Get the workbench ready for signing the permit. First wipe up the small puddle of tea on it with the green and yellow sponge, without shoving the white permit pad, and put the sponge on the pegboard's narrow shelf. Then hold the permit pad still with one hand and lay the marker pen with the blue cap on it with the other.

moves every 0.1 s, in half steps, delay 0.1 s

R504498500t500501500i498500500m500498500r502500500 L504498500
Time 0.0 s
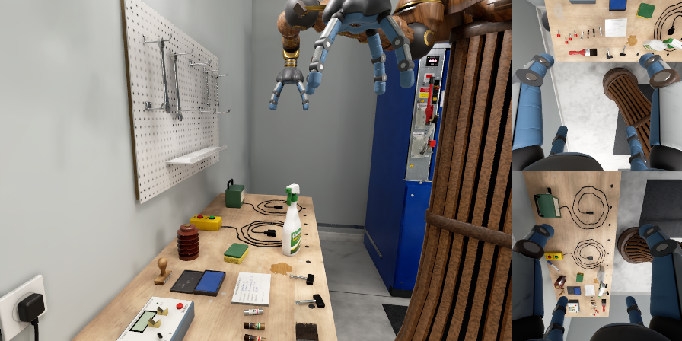C511 R540487587500600500559500420196t500390679i609500679m500609679r391500679e537417484 L548482395500600500441500580195t500610679i610500679m500390679r390500679e636424339

Rt500504501i493500502m500493502r507500502
Rt500523507i489500503m500485504r511500503
Rt500523507i489500503m500485504r511500503
Rt500523506i491500502m500485504r509500502
Rt500523503i494500501m500485503r506500501
Rt500523502i495500500m500485502r505500500
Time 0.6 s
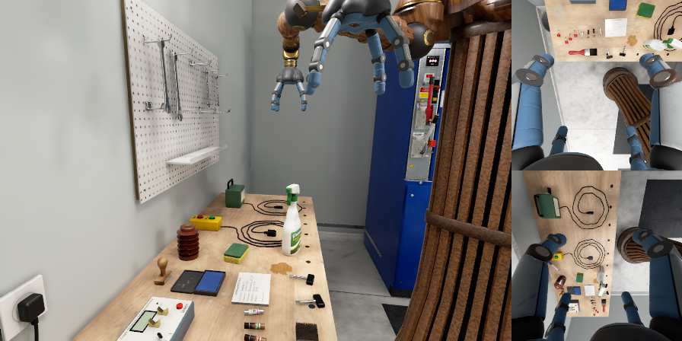C511 R540487588500600500559500420158t500415686i597500682m500593683r403500682e537417484 L548482395500600500441500580195t500610679i610500679m500390679r390500679e635424339

Rt500523500i496500500m500485501r504500500
Rt500523499i496500500m500485501r504500500
Rt500517498i495500500m500485500r505500500
Rt500512497m500485500
Rt500508497i496500500m500485499r504500500
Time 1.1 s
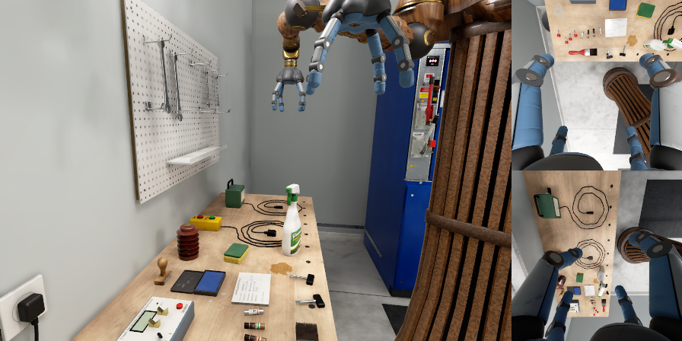C511 R540487588500600500559500420098t500452687i590500682m500569686r410500682e537417484 L548482395500600500441500580195t500610679i610500679m500390679r390500679e635424339

Rt500508496i496500499m500485498r504500499
Rt500508495i496500499m500485498r504500499
Rt500508495i496500499m500486497r504500499
R506498498i495500499m500486496r505500499
R508496498i495500499m500486496r505500499
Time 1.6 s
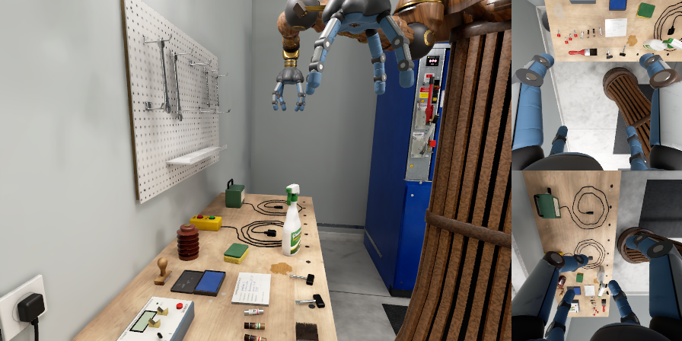C511 R540487588500600500559500420062t500466680i583500681m500547683r417500681e537417484 L548482395500600500441500580195t500610679i610500679m500390679r390500679e635424339

Ri495500499m500486496r505500499
Ri495500499m500487495r505500499
Ri495500499m500487494r505500499
Ri496500499m500487494r504500499
Rm500487493 Lt500498500i498500500m500502500r502500500
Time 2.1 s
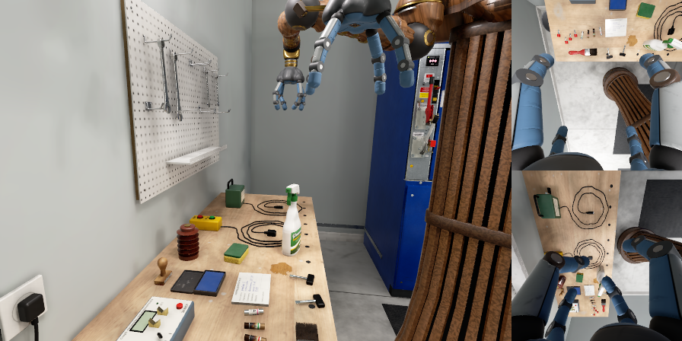C511 R540486587500600500559500420039t500468679i575500680m500526676r425500680e537416484 L548482395500600500441500580195t500610679i610500679m500390679r390500679e635424339

R501510488500498502500m500488493 L504502496502494502500t500493500i493500500m500507500r507500500
R491528474502496502500m500488492 L504504492504488502500t500488500i488500500m500512500r512500500
R482546457502494502500m500489492 L505508486506482504500t500489500i489500500m500511500r511500500
R477558445504492504500m500489492 L503512484508476506500t500492500i489500500m500511500r511500500
R473566439504490506500m500490491 L503514484508472506500t500495500i489500500m500511500r511500500
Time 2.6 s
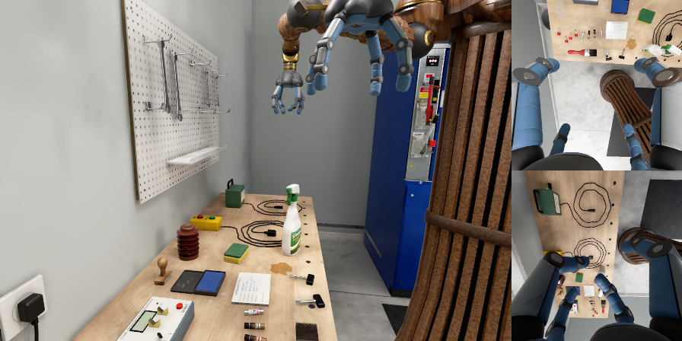C511 R537493582499600501562501421020t500468679i573500679m500507665r427500679e538420478 L547483394498600502434497575176t500598679i598500679m500402679r402500679e637425337

R471572437504488506500m500490491 L503512484510470506500t500495500i489500500m500511500r511500500
R469574438504488504500m500490491 L503512484510470506500t500494500i489500500m500511500r511500500
R469574438504490504500m500491490 L503512486510470506500t500493500i489500500m500511500r511500500
R469574436502490506500m500491490 L503514486508470506500t500492500i489500500m500511500r511500500
R471574435502490506500m500492490 L503514486508472506500t500491500i489500500m500511500r512500500
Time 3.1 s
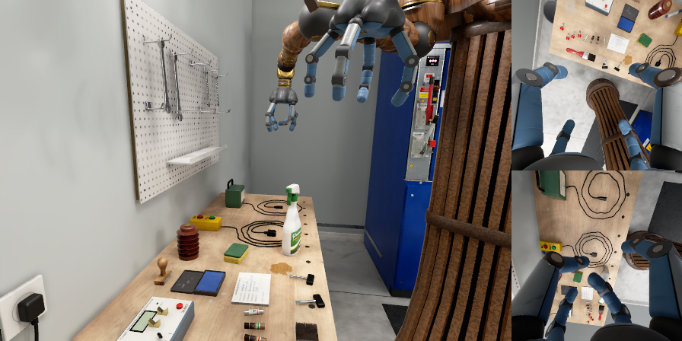C511 R528513565495600504569506428004t500468679i573500679m500491651r427500679e545431461 L547487390491599509416488553149t500588679i581500679m500419679r419500679e643430331

R471574437504488506500m500492489 L503514484510472506500t500491500i488500500m500512500r512500500
R469574434504488506500m500493489 L503514484510470506500t500491500i495500500m500505500r505500500
R469574434504490506500m500493489 L503514484508470506500t500491500i495500500m500505500r505500500
R469572434504490506500m500494489 L505512484508470506500t500491500i497500500m500503500
R471572437504490506500m500494489 L503514484510470508500t500499500
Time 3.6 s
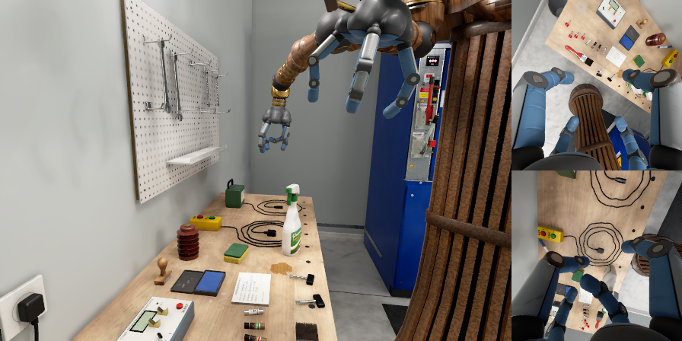C511 R518535547490599506576512436000t500468679i573500679m500480635r427500679e555443446 L546492386482598513406479526122t500574679i568500679m500432679r432500679e650436326

R471574437504488506500m500495489 L503514486510470508500t500492499i485500498m500515498r515500498
R469574436502488506500m500497491 L503514486508470506500t500496500i499500500m500501500r501500500e518530491
R469574436502490506500m500499494 L503514486508472506500t500493499i494500499m500506499r506500499e516530493
R469574436504490506500m500500495 L503514486510472506500t500499500i506500500m500494500r493500500e520530491
R469574436504488506500m500501496 L503512484510470506500t500501500i505500500m500495500r495500500e518528493
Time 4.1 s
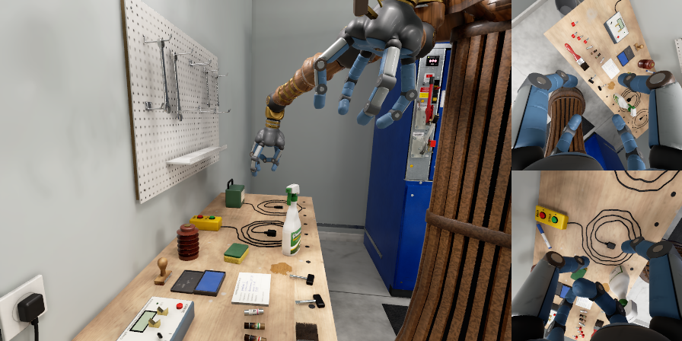C511 R508556530485599508581517444000t500468679i573500679m500473620r427500679e566455437 L545496382472595515404472496106t500565679i561500679m500439679r440500679e657443322

R469572436504488506500m500501496 L503514486508470506500
R469572438504490506500m500501496 L501514486508470506500
R469574438504490506500m500500498 L501514488510470506500
R469576438502488506500m500500499 L503514488508472506500
R467574436502488508500 L503514488508472506500
